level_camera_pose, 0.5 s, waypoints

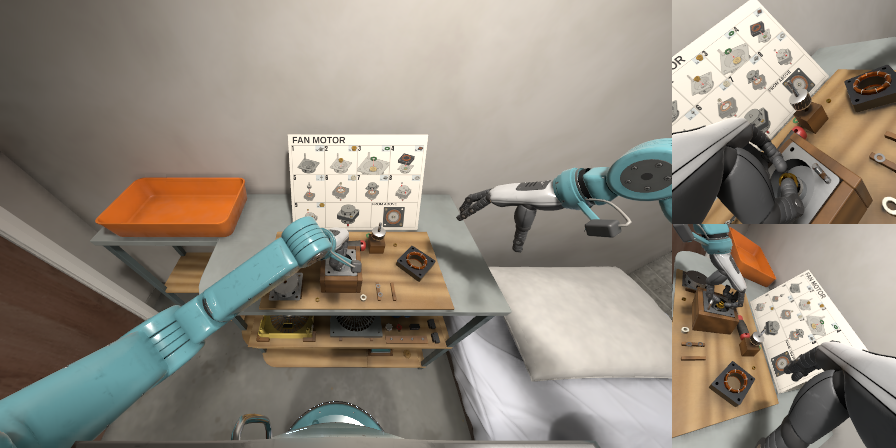R 323 356 314, 0 100 0, -65 0 76, 96, tips 15 -12 123, 21 106 124, 4 106 125. L 15 496 330, 12 99 -4, -26 0 -97, 4, tips 18 -33 107, 19 -59 108, 6 -45 63. Base. Head 0 47. Camera 574, 0 73 68, 100 0 0
R581589328500600500435500576096t500500500i500500500m500500500 L504624333512599496474500403004t500500500i500500500m500500500 B500500500 E500500

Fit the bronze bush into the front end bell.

R581589328500600500435501576096 L504625333512599496474500403000t500497498i500505498 E501500
